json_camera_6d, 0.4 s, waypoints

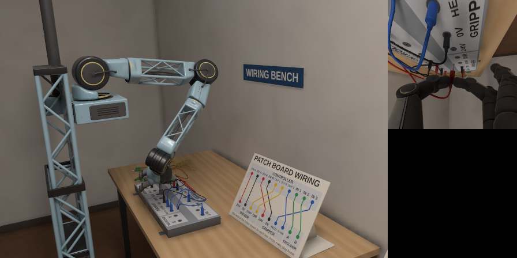R -160 255 1671, -6 46 89, -100 4 -8, 4, tips 0 -16 160, 30 95 176, 0 11 159, -30 95 176. Base. Camera 765, -5 -97 -24
{"arm": {"position": [-0.160, 0.255, 1.671], "rotation": [0.073, 0.889, -0.452, -0.996, 0.039, -0.084], "gripper": 0.004, "thumb": [0.000, -0.016, 0.160], "index": [0.030, 0.095, 0.176], "middle": [0.000, 0.011, 0.159], "ring": [-0.030, 0.095, 0.176]}, "base": [0.000, 0.000, 0.000]}

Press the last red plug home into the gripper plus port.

{"arm": {"position": [-0.167, 0.278, 1.678], "rotation": [0.101, 0.877, -0.470, -0.994, 0.070, -0.083], "gripper": 0.000, "thumb": [0.000, 0.002, 0.146], "index": [0.030, 0.094, 0.176], "middle": [0.000, -0.011, 0.146], "ring": [-0.030, 0.094, 0.177]}, "base": [0.000, 0.000, 0.000]}
